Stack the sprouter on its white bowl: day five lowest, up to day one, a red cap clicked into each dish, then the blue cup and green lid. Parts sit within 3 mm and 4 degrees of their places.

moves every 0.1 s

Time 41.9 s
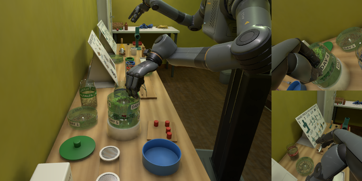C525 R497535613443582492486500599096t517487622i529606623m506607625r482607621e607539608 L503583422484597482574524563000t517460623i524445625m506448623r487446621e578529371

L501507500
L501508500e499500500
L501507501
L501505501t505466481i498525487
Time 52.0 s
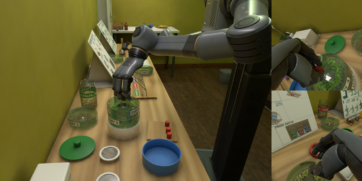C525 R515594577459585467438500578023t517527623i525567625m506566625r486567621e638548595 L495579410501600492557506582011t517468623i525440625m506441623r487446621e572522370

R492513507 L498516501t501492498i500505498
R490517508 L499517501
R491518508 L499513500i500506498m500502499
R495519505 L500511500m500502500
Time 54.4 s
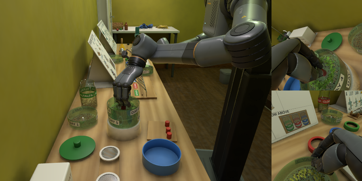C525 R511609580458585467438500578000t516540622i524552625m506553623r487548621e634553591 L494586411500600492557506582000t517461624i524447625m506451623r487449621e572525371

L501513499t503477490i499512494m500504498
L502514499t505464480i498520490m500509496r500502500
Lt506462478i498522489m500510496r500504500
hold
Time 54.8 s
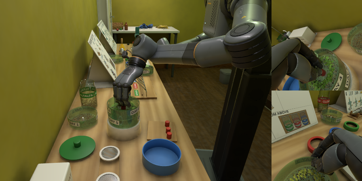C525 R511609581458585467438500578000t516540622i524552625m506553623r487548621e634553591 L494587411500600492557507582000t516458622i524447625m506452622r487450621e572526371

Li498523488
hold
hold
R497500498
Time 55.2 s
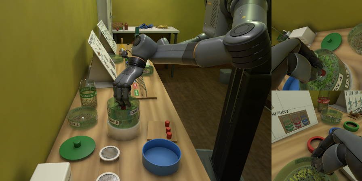C525 R511609581458585467438500578000t516540622i524552625m506553623r487548621e634553591 L494587411500600492557507582000t516458622i524447625m506453622r487453621e572526371

R496499497
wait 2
L502514497
L502515497
L502516498
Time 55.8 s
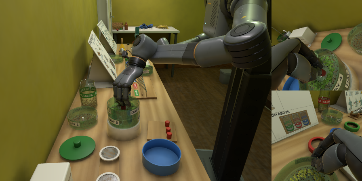C525 R511608580458585467438500578000t516540622i524552625m506553623r487548621e633553591 L494587411499600492557507582000t516458622i524447625m506453622r487453621e572526371

Rt507535480i498475486m500490495
hold
hold
R498489499 L501510498t506468481i498520489m500506497r500499500
R498476498 L501505498t504481492i499512495m500501500r500496500
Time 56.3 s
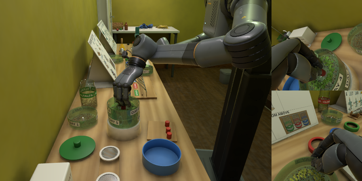C525 R511607580458585467438500578000t517540622i524552625m506552624r487548621e633553592 L494587411500600492557507582000t516458622i524447625m506453622r487453621e572526371

R498463496500498500500 L501501499t501503500i500497499m500489502r499489500
R499454494500497500500e498478521 L501495499t501505501i500497500m500491503r499492500
R499448493500496499500 L501486499t500511502i501492500m500489503r499491500
R498446490500495499500 L501478497t500515501i501487500m500487501r499491500
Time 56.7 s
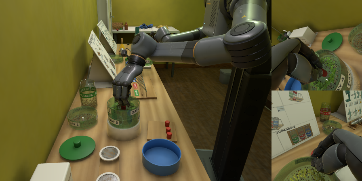C525 R510588578460585466435500576000t517540622i524552625m506552624r487548621e633545600 L494584411501600492557506582002t517462623i524443624m506444624r487443621e572524371

R497449483500494500500 L506477486500502500500t500514500i501487500m500487500r499490500
R496454474500493500500e483486514 L512479471500504500500t500509500r499490500
R494465462500494500500e474494511 L519486462500505500500e532442482
R492477453500494500500 L525494458500506500500
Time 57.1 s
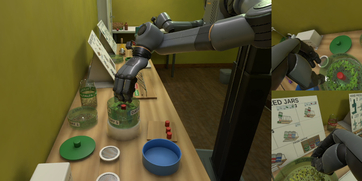C525 R508568567463585462428500570000t517540622i524552625m506552624r487548621e625539606 L499576400501600492561506579028t517475623i526431624m506431624r485432621e581508364

R490489449500494500500 L531504464500507500500
R489497447499495500500 L537512473500508500500
R489500447499495499500e458520487 L540519483500507500500
R490500447499495499500e458518483 L542524491500507499500
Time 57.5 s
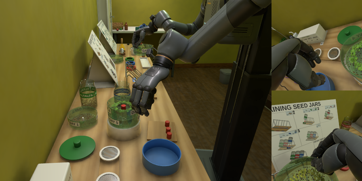C525 R503565543466585459423500564000t517540622i524552625m506552624r487548621e608547602 L515580387499600492569506572029t517476624i526430624m506431624r485430621e588474368

R490500446500495500500e459519478 L542529498500507499500
R490500446500495500500e460518475 L540531505501506499500
R490500445500495500500e460516472 L537531510501506500500
R490500445499495500500i498474485m500491496e462513469 L533528512500506500500
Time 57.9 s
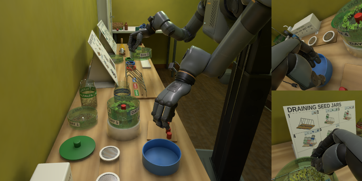C525 R499565520469585458419500558000t517540622i524552625m506552624r487548621e589555591 L532593389499600493576505565029t517476624i526430624m506431624r485430621e588475368

R490500446499494500500e464509467 L526522510500504500500
R490499446500494500500e466506466 L518516508500503500500
R490499446500495500500e467504464 L509509504
R490500447499495500500e470502464 L503503501
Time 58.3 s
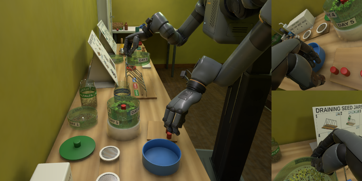C525 R495565495473585455414500552000t517540622i524552624m506552624r487548621e574558576 L540600392498600492579506561029t517476624i526430624m506431624r485430621e592484365

R490500447499495500500e473499463
R490500447500495500500e475496462
R490499446500495500500e476494461
R490499447499495500500e477491463
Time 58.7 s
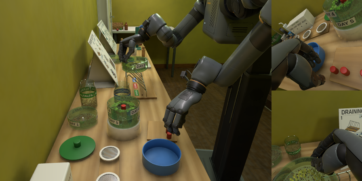C525 R490565471476585454411500545000t517540622i524552624m506552624r487548621e562557559 L540600393499600492579506561029t517476624i526430624m506431624r485430621e592484365

R490499446499495500500e473482468
R490500447499495500500e475479467
R489500448499495500500e482482462
R489499447499495500500e487484458
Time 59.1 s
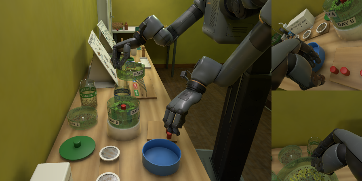C525 R486566447480585452407500538000t517540622i524552624m506552624r487548621e552549543 L540600393499600492579506561029t517476624i526430624m506431624r485430621e592484365

R490499446499495500500e486477459 L500500500
R491500446499495500500e482465463
R490504451499496500500e483460466
R490509457499496500500e488463467
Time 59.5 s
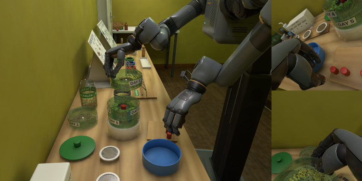C525 R482566424484585450405500531000t517540622i524552624m506552624r487548621e545535525 L540600392499600492579506561029t517476624i526430624m506431624r485430621e592484364

R492513470499497500500e495473474
R495513482499498500500e499484482
R498508492e500493492
hold
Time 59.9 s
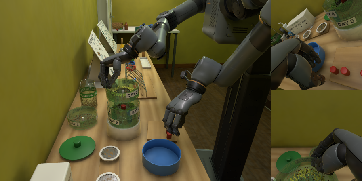C525 R480572414485585449404500528000t517540622i524552624m506552624r487548621e544527516 L540600392499600493579506561029t517476624i526430624m506431624r485430621e592484365

hold
hold
hold
hold
R501500501
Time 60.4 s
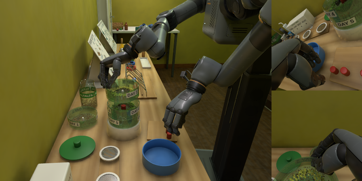C525 R480572414485585449404500528000t517540622i524552624m506552624r487548621e544527516 L540600392499600493579506561029t517476624i526430624m506431624r485430621e592484365

R502500501
hold
R501500501t508534481i498473485
hold
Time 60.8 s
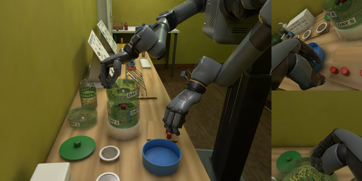C525 R480572414485585449404500528000t517540622i524552624m506552624r487548621e544527517 L540600393499600492579506561029t517476624i526430624m506431624r485430621e592484365

hold
R500506499499500498500e500497498 L496505506
R499512498498500497500e499495497 L492511511
R499513498e499495497 L492516510
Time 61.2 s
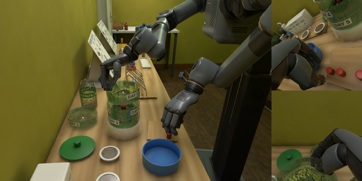C525 R480575414487584448404502528000t517540622i524552625m506552624r487547620e544526516 L539602395499600493579505561029t517476624i526430624m506431624r485430621e594491363

R500510499e499496498 L494518507
R499506500e499496499 L497516504
R499504501e499496499 L500513502t500496500i500502500m500502500r500502500
R500502501500500501500e498496500 L500507501t500494500i499507500m500508500r501508500
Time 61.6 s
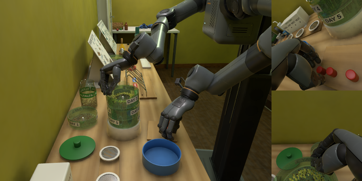C525 R480578413487584448404503528000t517540622i524552625m506552624r487547620e543525516 L537610397499600493579505561028t517475624i526430624m506431624r485431621e598503362

R501502500501500503500e499496499 Li499510500m500510500r501509500
R502501500501500504500e498496498 L500500500t500495500i500504500m500505500r500505500
R503501500501500504500e498496500 Lt500496500i500504500m500503500r500504500
R502501500500500503500e499498501 Lt500499500i500501500
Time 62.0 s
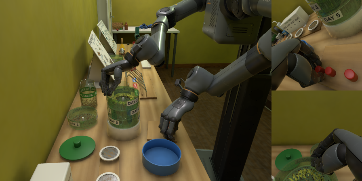C525 R480579413483584449404498528000t517540622i524552625m506552624r487547620e543523515 L537610397499600493579505561015t517470624i525438625m506439624r486438621e598504362

R501500500500500501500 Lt501489497i499508498m500504499r501506500
Lt503479492i499513495m500506497
Lt502486495i499508497m500504498
Rt506535481i498473484m500492496r500496498 Lt502488496i499509497m500504498r500503500
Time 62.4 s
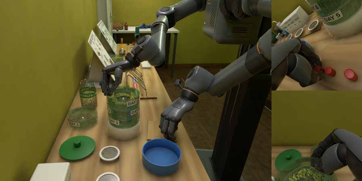C525 R480579413482584449404496528000t517540622i524552625m506552624r487547620e543523515 L537610397499600493579505561009t516466623i525439624m506441624r487444621e598504362

Lm500504499
Lt502489497
hold
R500501500t505527487i498479489m500494497r500497499 Lt502490498i499509498
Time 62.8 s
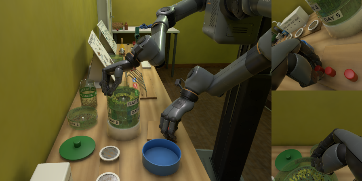C525 R480579413482584449404496528000t517540623i524551624m506552624r487547620e543523515 L537610397499600493579505561009t516466623i525439624m506441624r487446621e598504362

Rt501510497i499493497m500498499r500499500 Lt502491497i499508498m500503499
Rt500499500i500501500m500501500r500501500 Lt502492498i499507498m500502499
Rt500499500i500501500r500501500 Lt502493498i500506498
Rt500499500i500502500m500502500r500502500 Lt501495499i500505499m500501500
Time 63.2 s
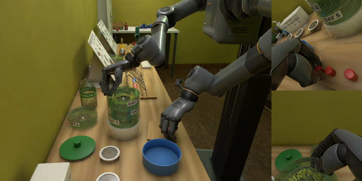C525 R480579413482584449404496528000t517537623i524553625m506553624r487548621e543523515 L537610397499600493579506561010t517467623i525439625m506442624r487446621e598504362

Rt500498500i500502500m500502500r500503500
Rt500495500i501507500m500507500r499508500 Lt501495499
Rt500492500i501509500m500508500r499514501 Lt501496499i500504499
Rt500495500i501507500r499511500 Lt501497499i500503499
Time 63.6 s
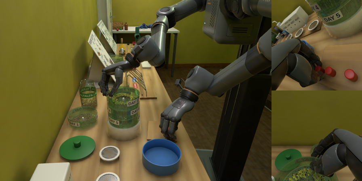C525 R480579413482584449404496528010t517533623i525559625m506559624r487556621e543523515 L537610397499600493579506561011t517468623i525440625m506441624r487446621e598504362

Lt501498499m500500499
R500498500 Lm500499500
R500488500e495489502 Lt501497499
R500478502t500497501i500503500m500503501r500504500e490478505 Lt501495499m500500501
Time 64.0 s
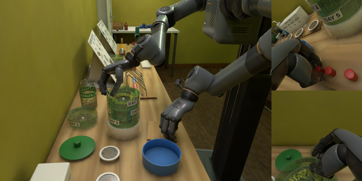C525 R480577413482584449404496528015t517530623i525563625m506562624r486562621e542521516 L537610397499600493579505561012t517468623i525440625m506441624r487446621e598504362

R499471511502501500500i500504500m500504501e486471513 Lt501492498i500505498m500502499
R499469523503502499500t500497500m500504500e484474522 L500498501t501491498
R499479537505502497500r500502500e484481532 L500489501i500506498m500503499
R499492549507503497500e487488540 L498479500500501500500m500502500
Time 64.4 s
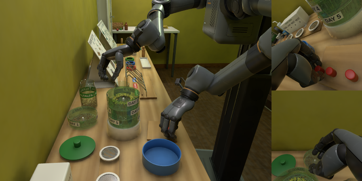C525 R480566423482586453405496530022t517527623i525566625m506566624r486566621e535510525 L537608397499600493579506561010t517467623i525440625m506441624r487446621e597501362

R498498555508503497500e490491543 L493470496500504500500t501493498
R498499556508503496500e493491543 L487462493500508500500
R498500555508504496500e496489541 L482459490500511499500t501494498
R498500555508504497500e498490538 L478459487500513499500t501495499i500505499
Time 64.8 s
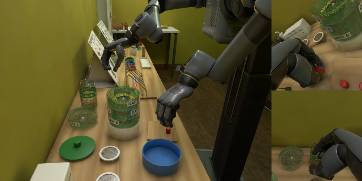C525 R480565447484592464406497534023t517527623i525566625m506567624r486567621e532506543 L532593394498600493585505552010t517467623i525440625m506442625r487446621e589475368

R499500556508504497500e500491537 L476458486500514500500
R499501555508504496500e503491537 L476458487500514500500m500501500e505452531
R499502556509503496500e505491536 L474459490500514500500e516468521
R499503554509503496500e507491534 L471462495500514500500t501496500i500503499e519482512
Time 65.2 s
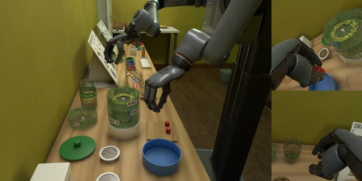C525 R479566471486596475408497539023t517527623i525566625m506567624r486567621e533502560 L520575389496600494594505532011t517468623i525440625m506442625r487446621e589453381

R499505553508504496500e508491532 L467466502500515500500t500497500e512490508
R498505553508504497500e510491531 L463471510500515500500m500500499e500494506
R497506555508504497500e512493530 L463483522500516500500
R497507556508504496500e512493529 L466495531500516500500t501497499i500502499
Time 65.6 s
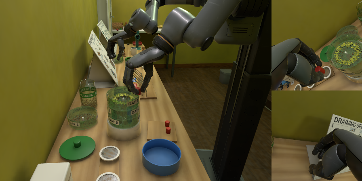C525 R479567492489598486410496543023t517527623i525566625m506567624r486567621e537499574 L507563391496600494599505513011t516469624i525440625m506442624r487446621e590451384

R498507555508504496500e513493528 L473507534500515500500t501498499
R498506553508503497500e513493524 L481515533500513501500i500501499
R499508553508503497500e514493523 L487515527500509501500t501497499
R499508552508504497500 L491511519501506501500t501493498i500504499m500501500
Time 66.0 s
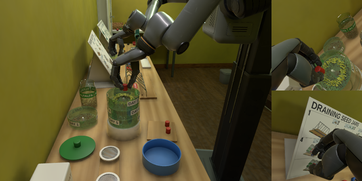C525 R478571520494600499412495548023t517527623i525566625m506567624r486567621e544495585 L496568407495600495599504490012t517469624i525439624m506441624r487446621e578456382

R499509553508504497500 L496506511t501490498i500506499m500502500
R498508553507504497500 L500501503500501501500t501488496i499508498m500503499
R498509553507504497500e514497516 L501500500t501492498i500506498m500502499
R499511553508504497500e512495513 L500500500t501495498i500505498
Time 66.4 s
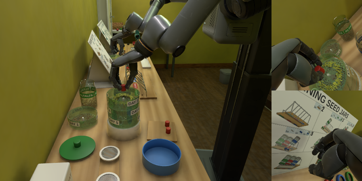C525 R477575544499599511415494552023t517527623i525566625m506567624r486567621e550495594 L495569410494600495599505487010t516467623i525439625m506441624r487446621e577459381

R498511553508503497500 Lt501496499
R498511553508503497500 L500500500i500504499m500501500
R499512553508504497500 Lt501494499i500505499
R498512552508504497500e508500508 Lt501492499
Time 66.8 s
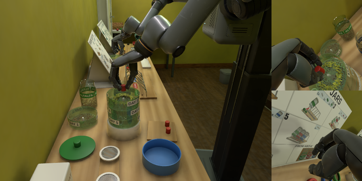C525 R477580564504598521417492555023t517527623i525566625m506567624r486567621e556495599 L495569410494600495599505487011t516468623i525440625m506441624r487446621e577459381

R498513552507504497500e506501505 Lt501493498m500502499
R498514551507504497500e506503506 Lt501494498
R499515552508503497500e505507504 Lt501496499i500504499m500501500
R498514552508503497500e503506503 Lt501497500
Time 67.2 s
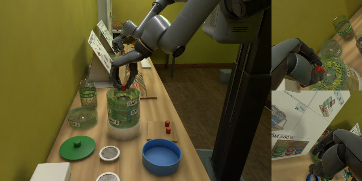C525 R476586591511594533420489559023t517527623i525566625m506567624r486567621e558496601 L495569410494600495599505487010t516467623i525440625m506441624r487446621e577459381

R498516552507504497500e500509501
R498515551507504498500e499511500 Lt501497499i500503499
R499515548508503498500e497512498
R499514545507502498500e498512498 Lt501497499
